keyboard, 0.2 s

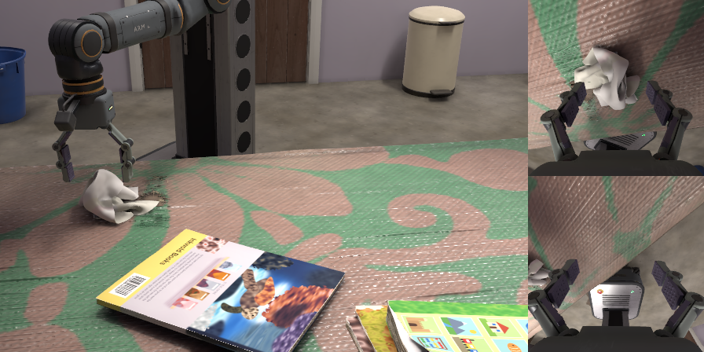R -544 428 1092, 0 100 0, -81 0 59, 106. L -278 502 1003, 5 100 -4, -99 5 11, 91. Camera 565, 0 45 89, 100 -1 0

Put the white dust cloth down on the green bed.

L> d1 r41 w10 z15
